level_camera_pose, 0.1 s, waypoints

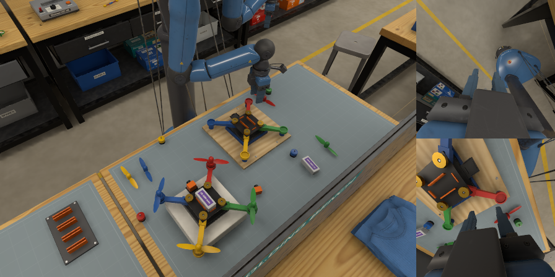R 204 806 869, 1 100 -1, -29 1 96, 46. L 326 810 1458, 0 100 0, -20 0 -98, 33. Base. Camera 1720, 0 78 62, 100 0 0
R551701467501600499471501596046 L581702614500600500480500402033 B500500500

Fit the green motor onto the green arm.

R558702478500600500459500591046
